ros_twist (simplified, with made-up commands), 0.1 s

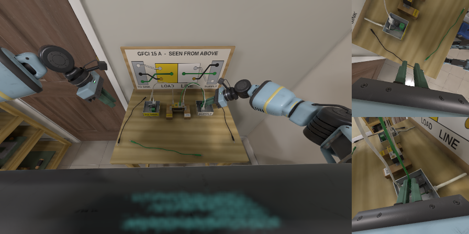R 597 -181 64, 21 74 -64, 96 -27 0, 7. L 479 266 197, 8 -34 -94, -98 -20 -1, 18. Base. Head -1 52. Camera 113 -1 556, 61 -1 -79, -2 -100 0

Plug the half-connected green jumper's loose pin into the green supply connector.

right_twist: {linear: {x: 0.010, y: 0.000, z: 0.010}, angular: {x: 0.00, y: 0.00, z: 0.00}}
right_gripper: {position: 0.018}
left_twist: {linear: {x: 0.000, y: 0.000, z: 0.000}, angular: {x: 0.00, y: 0.00, z: 0.00}}
left_gripper: {position: 0.018}
cmd_vel: {linear: {x: 0.000, y: 0.000}, angular: {z: 0.00}}
head: {pan: 0.00, tilt: 0.00}
